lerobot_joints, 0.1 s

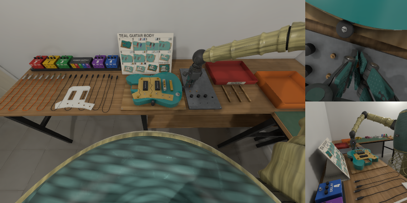R joints 119 35 40 106 -72 -55 -43, 727 -199 33, 0 0 -100, 99 13 0, 6. Torso joints 649. Base. Head 7 55. Camera 122 8 636, 57 7 -82, 12 -99 0
{"j1.pos": 118.9, "j2.pos": 35.2, "j3.pos": 40.1, "j4.pos": 105.8, "j5.pos": -72.4, "j6.pos": -54.6, "j7.pos": -43.1, "grip.pos": 5, "t1.pos": 648.7, "forward.pos": 0.0, "left.pos": 0.0, "turn_left.pos": 0.0, "pan.pos": 6.8, "tilt.pos": 55.0}

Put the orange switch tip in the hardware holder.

{"j1.pos": 118.8, "j2.pos": 35.2, "j3.pos": 40.0, "j4.pos": 105.7, "j5.pos": -72.5, "j6.pos": -54.5, "j7.pos": -43.1, "grip.pos": 21, "t1.pos": 648.5, "forward.pos": 0.1, "left.pos": 0.0, "turn_left.pos": 0.0, "pan.pos": 6.8, "tilt.pos": 54.9}
